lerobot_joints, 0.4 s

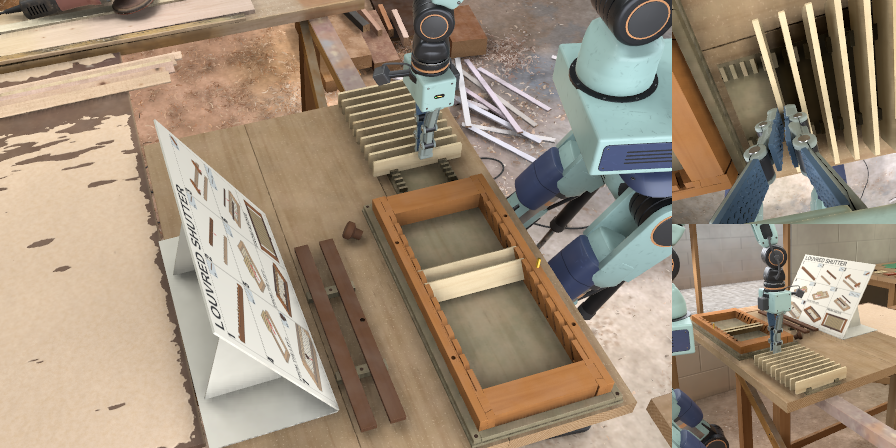R joints -8 23 -7 137 7 20 -20, 352 5 52, 0 -1 -100, 25 -97 1, 4. Torso joints 338. Camera 548 1135 1056, -2 -69 -73, -100 5 -2
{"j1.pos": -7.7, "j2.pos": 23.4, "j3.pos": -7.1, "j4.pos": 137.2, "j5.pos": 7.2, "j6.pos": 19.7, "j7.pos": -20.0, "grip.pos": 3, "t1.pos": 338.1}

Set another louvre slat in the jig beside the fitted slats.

{"j1.pos": -8.5, "j2.pos": 20.9, "j3.pos": -7.9, "j4.pos": 137.2, "j5.pos": 6.4, "j6.pos": 22.3, "j7.pos": -19.3, "grip.pos": 0, "t1.pos": 338.1}
